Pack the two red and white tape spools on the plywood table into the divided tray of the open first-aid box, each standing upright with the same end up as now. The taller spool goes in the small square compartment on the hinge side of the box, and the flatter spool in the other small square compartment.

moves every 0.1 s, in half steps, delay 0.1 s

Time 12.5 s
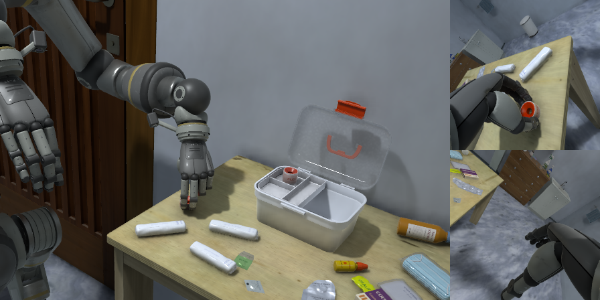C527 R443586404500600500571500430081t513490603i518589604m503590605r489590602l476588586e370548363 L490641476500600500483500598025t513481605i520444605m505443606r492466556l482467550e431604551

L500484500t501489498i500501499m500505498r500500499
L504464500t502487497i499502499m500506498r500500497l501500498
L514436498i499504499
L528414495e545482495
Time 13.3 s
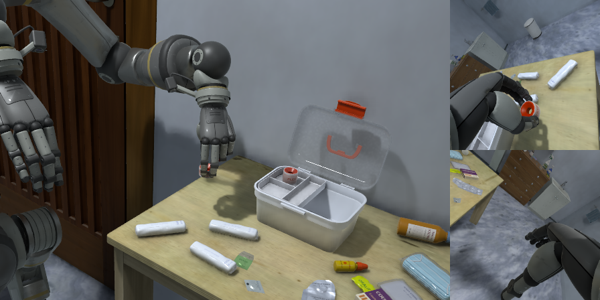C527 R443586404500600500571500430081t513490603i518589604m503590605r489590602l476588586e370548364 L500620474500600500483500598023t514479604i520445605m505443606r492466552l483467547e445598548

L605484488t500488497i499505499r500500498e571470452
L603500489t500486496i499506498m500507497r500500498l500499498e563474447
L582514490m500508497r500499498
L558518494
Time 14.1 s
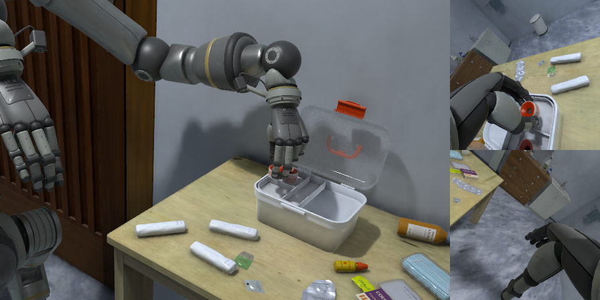C527 R443586404500600500571500430081t513490603i518589604m503590605r489590602l476588586e370548363 L530618471500600500483500598022t513479604i520445605m505443605r492466548l482466543e464590533

L500502500
L500512500
L501526497
L501532497
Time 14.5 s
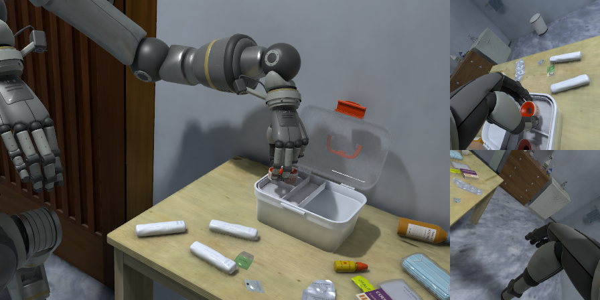C527 R443586404500600500571500430081t513490603i518589604m503590605r489590602l476588586e370548363 L530621470500600500483500598022t513479604i520445605m505443605r491465547l482466543e464591533

L500528500
L500522500
L500514500t500488497i499505499m500506498r500499499l500499500
L500508500t500495499i500502499m500503499l500499500
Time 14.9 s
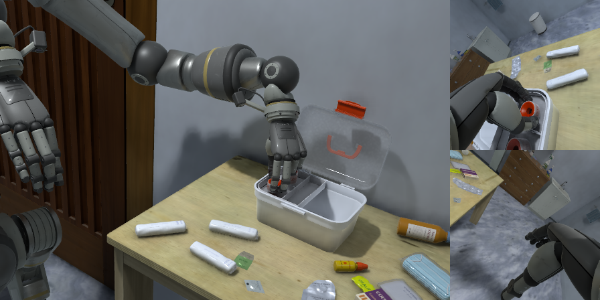C527 R443586404500600500571500430081t513490603i518589604m503590605r489590602l476588586e370548363 L531625470500600500483500598022t513479604i520445605m505443605r491465547l482465543e463592532

L500504500t500501500i500499500m500499500r500501500l500501500
Lr500501500l500501500
Li500499500m500499500
Lt500501500i500499500m500499500
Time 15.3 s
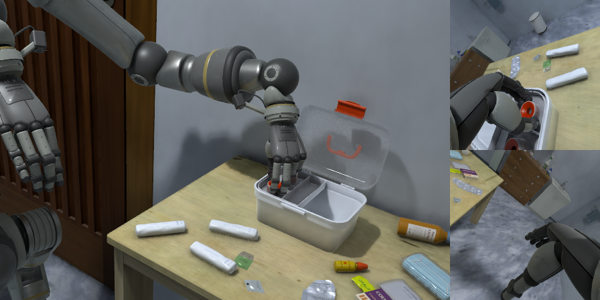C527 R443586404500600500571500430081t513490603i518589604m503590605r489590602l476588586e370548363 L531626470500600500483500598026t513481604i520444605m505442606r491465547l481466543e463593532

L500500500t500502500i500498500m500498500
Lt500504500i500496500m500497500
Lt500503500i500496500m500497500r500500501l501500501
Lt500501500i500497500r500501503l501502502
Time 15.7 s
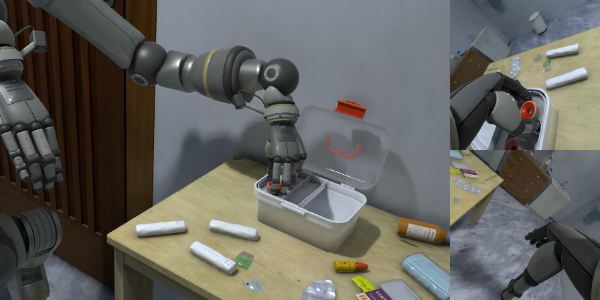C527 R443586404500600500571500430081t513490603i518589604m503590605r489590602l476588586e370548363 L531626470500600500483500598031t513484604i520441605m505439606r491465547l481466543e463593532

L500488500i500498500r500501506l501501504
L498468501
L489442500t499503500i500496500m500496500l500500502
L476420499t499506500i500493500m500493499r500500502l500500501
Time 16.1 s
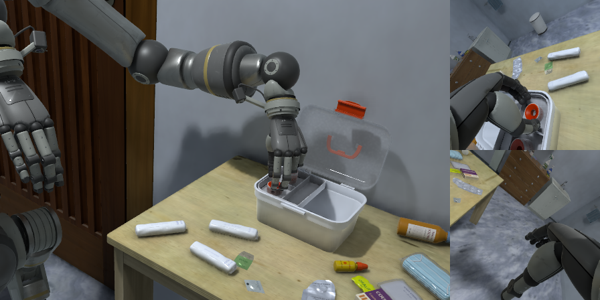C527 R443586404500600500571500430081t513490603i518589604m503590605r489590602l476588586e370548363 L530619470500600500482500598035t513485604i520437605m506437606r492466553l482467547e464591533

L455416501t500509500i500490500m500490499r500500502l500500501
L432428502t500511500i500489500m500490500l500500501
L428450503t500511500i499489500m500489500l500500501
L442472500t500512500i499489500m500489500r500500501l500500501
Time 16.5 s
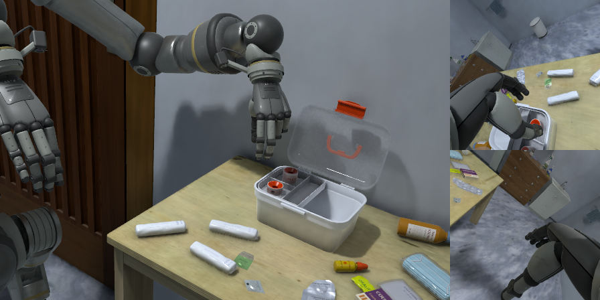C527 R443586404500600500571500430081t513490603i518589604m503590605r489590602l476588586e370548363 L519605471500600500482500598056t513495605i520426605m506426605r492466555l482467548e462589539

L465488499t500511499i500491500m500489500l500500501
L485496500t500510499i500492500m500490500l501500501
Li500494499m500493500l501500501
hold
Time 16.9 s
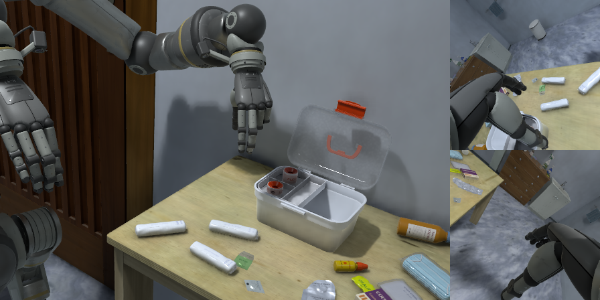C527 R443586404500600500571500430081t513490603i518589604m503590605r489590602l476588586e370548363 L512602471500600500482500598080t513508604i520413605m506413605r492466555l482467549e459590543

hold
hold
hold
hold
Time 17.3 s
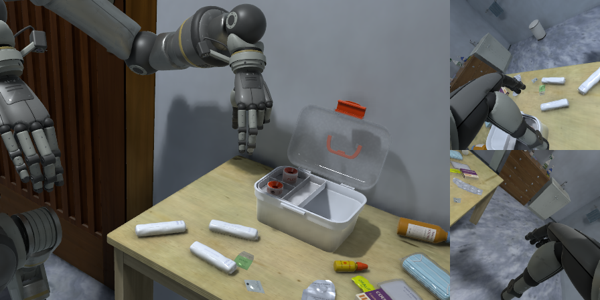C527 R443586404500600500571500430081t513490603i518589604m503590605r489590602l476588586e370548363 L512602471500600500483500598080t512510603i520411604m506410605r492466556l482467550e460590543

hold
hold
hold
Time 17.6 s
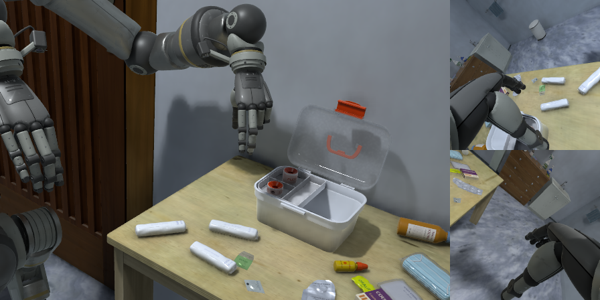C527 R443586404500600500571500430081t513490603i518589604m503590605r489590602l476588586e370548363 L512602471500600500483500598080t512510603i520411604m506410605r492466556l482467550e460590543

hold
hold
hold
hold
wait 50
done
